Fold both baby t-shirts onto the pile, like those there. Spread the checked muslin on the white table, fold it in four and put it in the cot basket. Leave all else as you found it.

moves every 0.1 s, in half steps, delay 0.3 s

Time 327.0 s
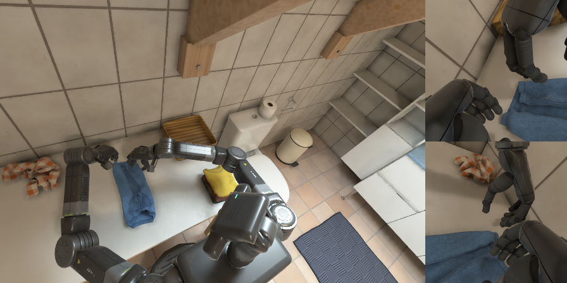C550 R464723380491600496404492529037t515521624i521572625m504573625r488573622l472575609e570686381 L434726381506600500472502404035t515478624i521428625m504428625r488428622l472426609e439703287

R491516527498514499500 L511510505500484500500l500499500
R493518523500514500500 L511510505500486500500m500499500r500499500l500499500
R491518520501512498500 L512508507500486500500
R493518517499512497500t501499500l500501500 L511510505500488500500t500501500r500499500l500499500
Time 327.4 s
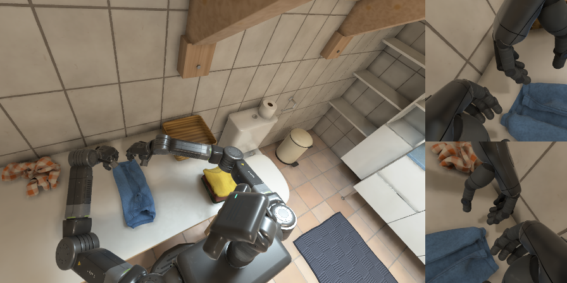C550 R460726389492600496409495540038t514520624i521574625m504574625r488574622l472576609e565686379 L435728382507600502486503401038t515480624i521427625m504427625r488426622l472425609e439706285

R495514513498510499500 L511508505501488498500
R496510509500508500500 L511508505503490499500
R500504506
hold
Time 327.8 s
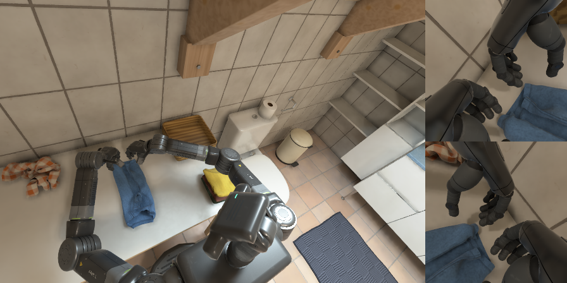C550 R458730393494600496412496547039t515520624i521574625m504574625r488574622l472576609e562686377 L437730383507600502495503400038t515480624i521426625m504426625r488426622l472424609e440707285

hold
R503498499
hold
R503500499 L503500499
R500504496499502502500 L503504499498498499500
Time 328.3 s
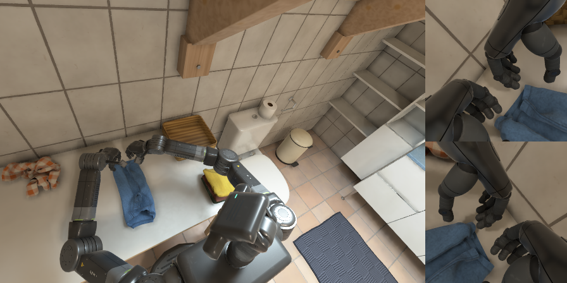C550 R458732394494600496414496550039t515519624i521574625m504574625r488574622l472577609e561687376 L438732384507600504499504400039t515480624i521426625m504426625r488425622l472423609e441709285

R498508495497502501500 L503508499
R498512495497502501500 L504512500499498497500
R498514495497504501500 L503514499501498498500
R498516495497504501500 L502516501501496498500
R499516497 L502518501501496498500
